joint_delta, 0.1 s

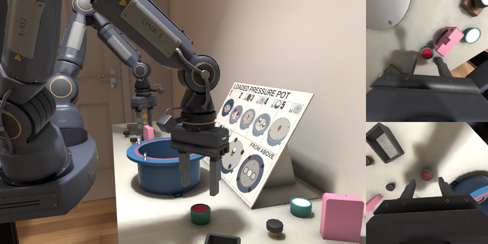R joints 16 23 -1 106 -26 48 -40, 420 -342 82, 0 0 -100, -65 76 0, 60. L joints 10 16 1 123 -31 41 -30, 355 276 77, 1 0 -100, -70 -71 0, 52. Torso joints 465. Base. Camera 288 -844 327, 19 96 -21, 98 -20 -3

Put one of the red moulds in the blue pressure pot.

L497531482507481461547507 B500500500
